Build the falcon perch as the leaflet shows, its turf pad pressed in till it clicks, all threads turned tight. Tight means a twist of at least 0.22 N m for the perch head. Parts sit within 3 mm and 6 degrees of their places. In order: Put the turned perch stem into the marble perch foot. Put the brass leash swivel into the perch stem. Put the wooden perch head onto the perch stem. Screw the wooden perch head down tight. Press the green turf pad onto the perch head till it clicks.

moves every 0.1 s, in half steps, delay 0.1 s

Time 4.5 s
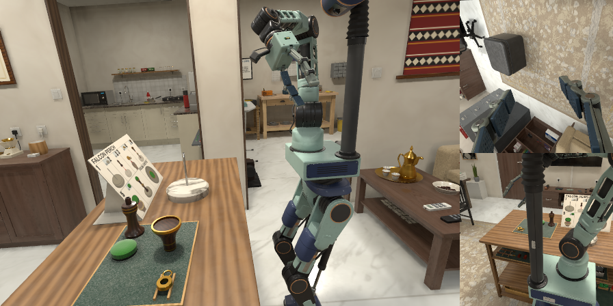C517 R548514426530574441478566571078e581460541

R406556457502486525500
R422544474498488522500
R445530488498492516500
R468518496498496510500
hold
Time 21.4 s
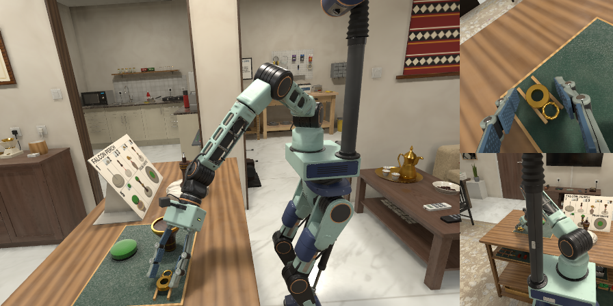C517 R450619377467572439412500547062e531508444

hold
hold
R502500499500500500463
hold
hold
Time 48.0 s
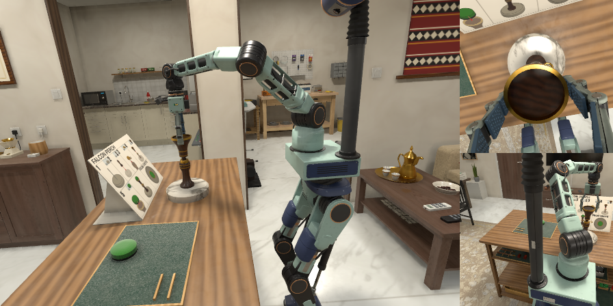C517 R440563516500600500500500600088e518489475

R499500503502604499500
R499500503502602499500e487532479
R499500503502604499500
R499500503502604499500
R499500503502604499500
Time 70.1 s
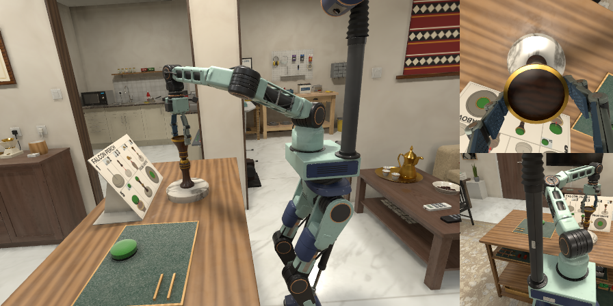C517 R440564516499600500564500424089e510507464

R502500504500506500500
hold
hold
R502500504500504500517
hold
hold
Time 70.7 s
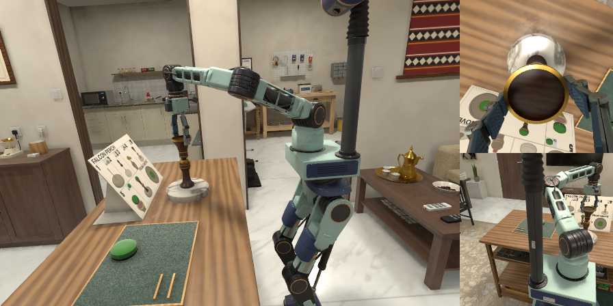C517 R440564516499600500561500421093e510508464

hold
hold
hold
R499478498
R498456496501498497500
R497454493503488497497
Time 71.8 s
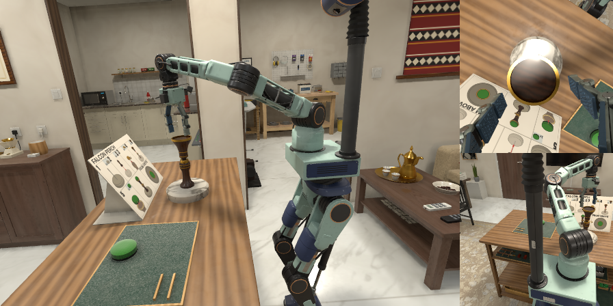C517 R438554513504600505576500435103e510505467

R488502460510464494500
R487506458511464495500
R488510455509464496500
R487514453511464495500
R486518452512464497500
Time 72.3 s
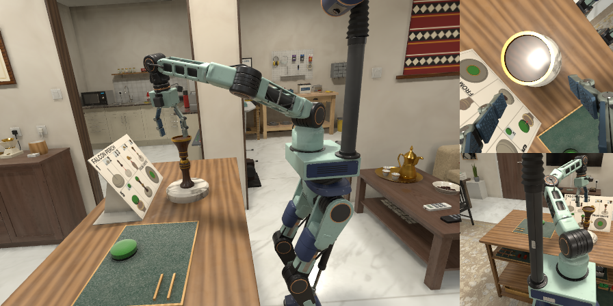C517 R435555501506598518595500469103e512508461

R487522447512464497500
R487522449512464497500
R487524449511464500500
R488526446511464500500
R488528444512464502500
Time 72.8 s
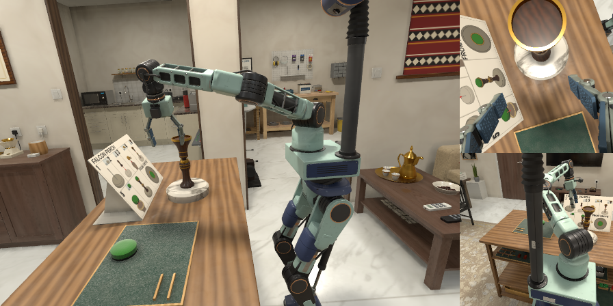C517 R431561486499595530600500503103e518513452

R485530443512464502500
R487530443512464502500
R488530444512462504500
R488530444510462504500e538528460
R488530444511464506500
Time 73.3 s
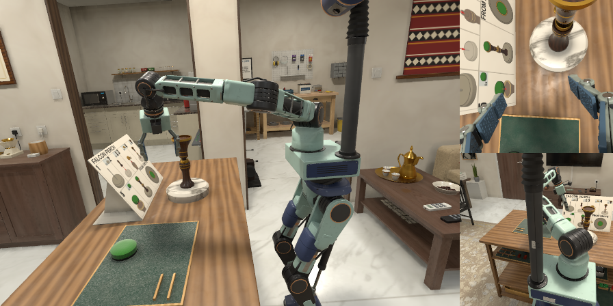C517 R428569472487592538594499534103e524518444

R487532443509464507500
R488532444509464507500
R488530444509464507500
R487532443509464507500
R486532441508464510500
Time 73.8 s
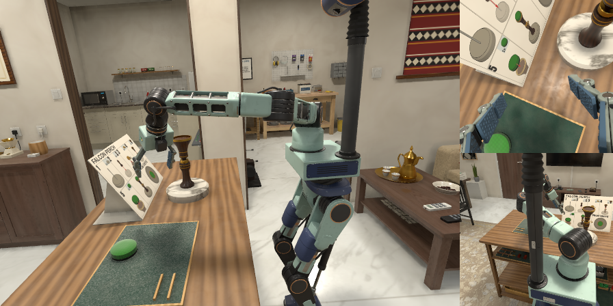C517 R425578455467586538575500566103e536526433

R488534444508464510500
R488534444508464510500
R487532443506462510500
R488532444505464511500
R487534447505464511500
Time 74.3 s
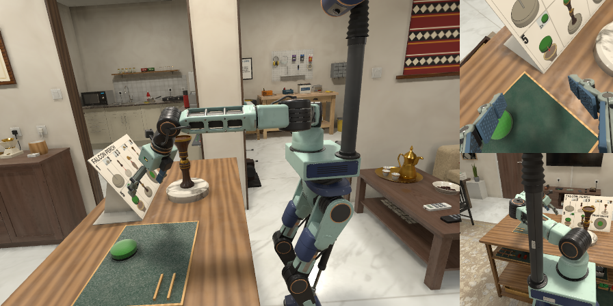C517 R422586441449581531551499586103e545531429

R487534447505464511500
R487534447503462512500
R489536448503462512500
R488534451501462513500
R488532455501464513500
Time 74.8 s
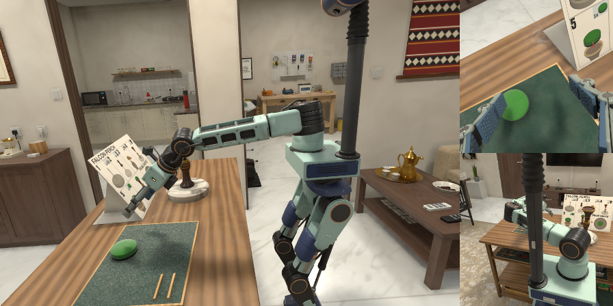C517 R419596427433573513519499598103e552533426

R488532462498464512500e490468508
R489534463498464512500e477450518
R490530470498468510500e471460519
R491528473499472509500
R491524478499476507500e492528497
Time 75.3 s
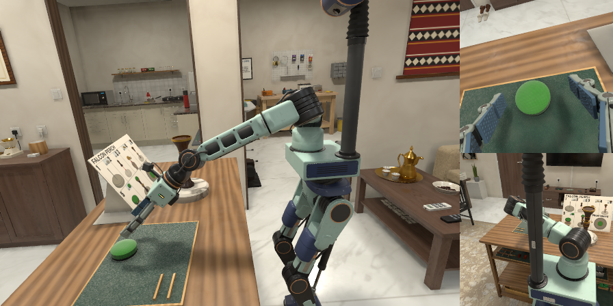C517 R415605416425565488484500599103e548525428

R493518483498482505500e497540493
R494508490498488505500
hold
hold
hold
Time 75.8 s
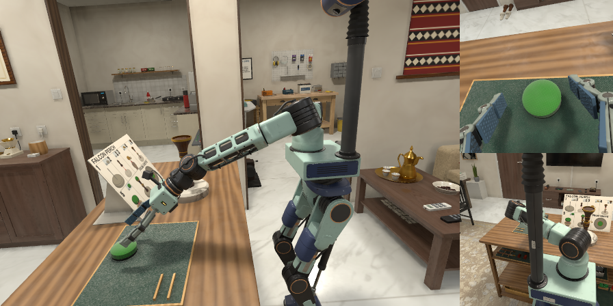C517 R414609413424562479473500596103e548532427

R500502500
R495516498
R488530496
R484540498
R486540497
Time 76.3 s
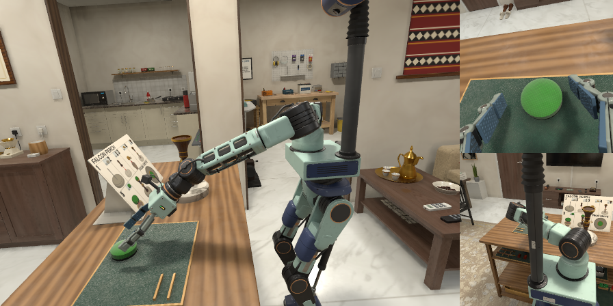C517 R412613412424562479473500596103e547534427

R488536498
R490528498
R493516499
hold
hold
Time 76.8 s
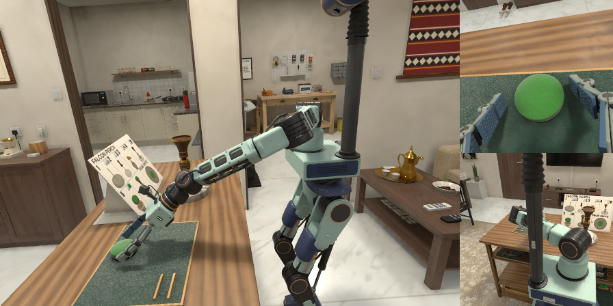C517 R410620412424562479473500596103e543541428

R500498500500500500460
R500500500500500500460
R500500500500500500461
hold
hold
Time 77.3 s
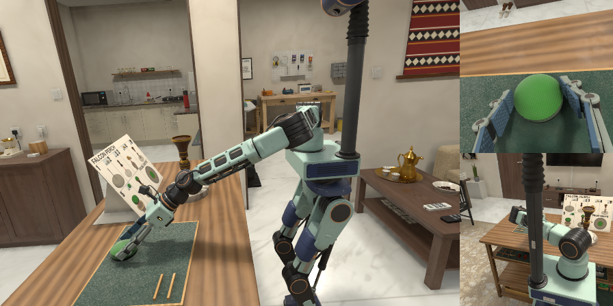C517 R410620412424562478473500596077e543541428

hold
hold
hold
R501478502
R502454506
R509430522500506500500
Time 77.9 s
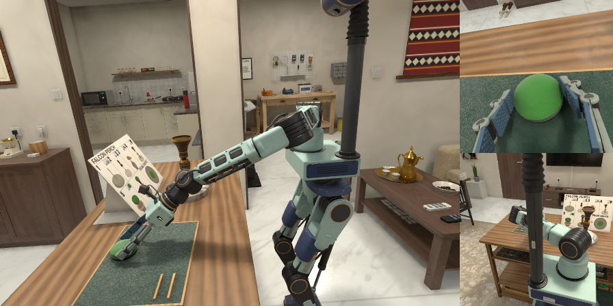C517 R410619412424561478473500596076e543540428

R512420540500512500500
R519418557502512499500e524424505
R522422569502512499500e526432506
R525424576500512500500
R524426579500512500500
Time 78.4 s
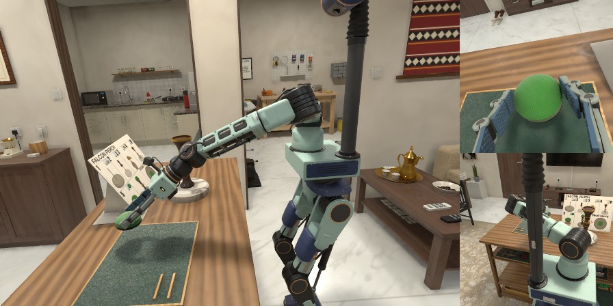C517 R413598424422561485481500598076e549522429

R525430581500512500500
R526432582501512497500
R526434582501512497500e521436524
R526434582500512500500e523442525
R528436582500512500500e522442528
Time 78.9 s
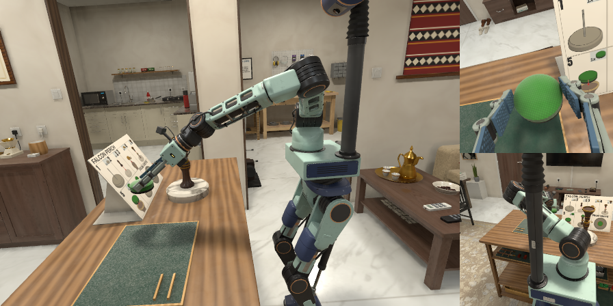C517 R420579446422562493491500600076e555504434

R526438584502512499500
R527438586502512499500
R528438588500512500500
R527440586500512500500e521454535
R526444589502512499500e519462529
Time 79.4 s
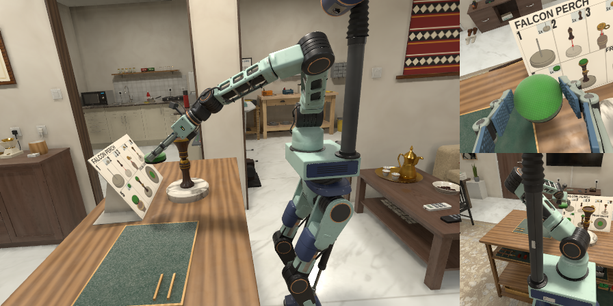C517 R427561469421561501502500600076e561488443

R527450591502512499500e516466528
R529456596500512500500e512468530
R530468598500512500500e507474527
R532480597500512500500e502478525
R532494597500512500500
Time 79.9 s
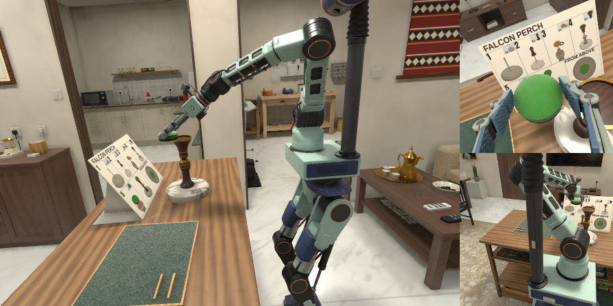C517 R435548494422562510512500599076e565478452

R529506590500510500500
R520510568502508499500
R514508544
R507504521
R503500507500502500500
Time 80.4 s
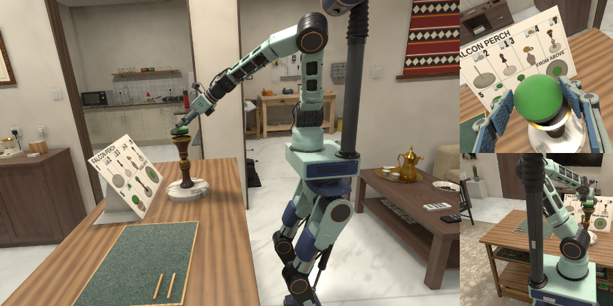C517 R441549515423562516520500598076e563474458

R500500500
hold
hold
R500504500
R500510500
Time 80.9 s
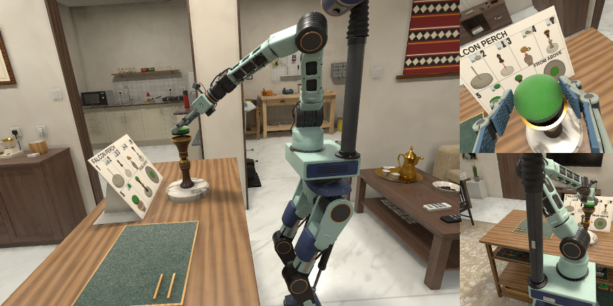C517 R441549516423562516521500598076e563474458

R500512500
R502512499
R502512499
R500512500501500502500
R499512498
